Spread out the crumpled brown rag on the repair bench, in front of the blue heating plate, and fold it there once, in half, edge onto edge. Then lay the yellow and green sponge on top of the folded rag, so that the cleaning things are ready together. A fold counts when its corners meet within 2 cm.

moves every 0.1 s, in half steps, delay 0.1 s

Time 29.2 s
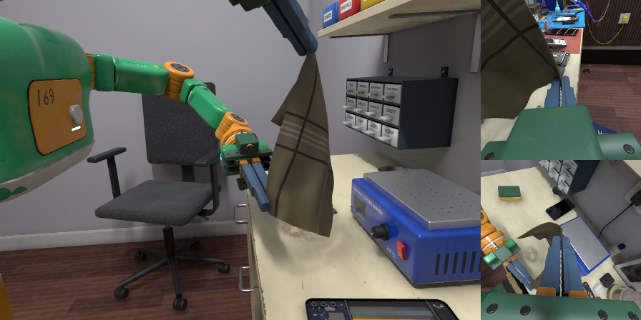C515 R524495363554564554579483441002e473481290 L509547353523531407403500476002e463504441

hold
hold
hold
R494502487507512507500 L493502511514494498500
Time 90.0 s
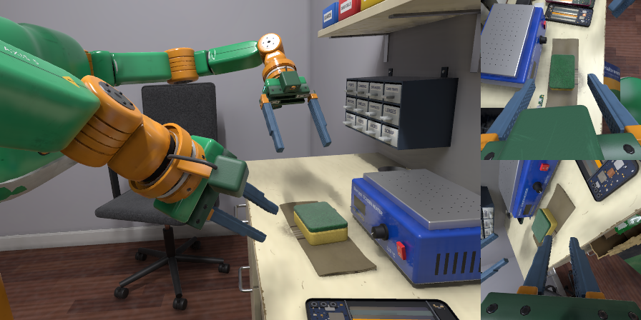C515 R506547343556565552451576457026e455490268 L528536391516574435403500476080e468496437

done
